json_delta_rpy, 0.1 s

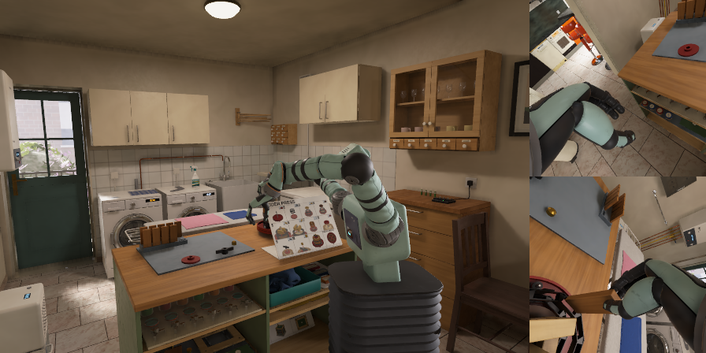R 447 -713 1107, 0 -25 -97, 100 6 -2, 8, tips 14 29 104, 18 49 105, 4 49 105. L 497 122 1169, -7 -27 -96, -98 -15 12, 30, tips 12 -18 104, 18 -60 105, 3 -61 105. Base. Camera 522 1265 1474, -4 -99 -12, -100 4 -1

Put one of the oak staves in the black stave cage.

{"right": {"position": {"x": -0.5, "y": 0.8, "z": -0.9}, "grip": 0.00}}
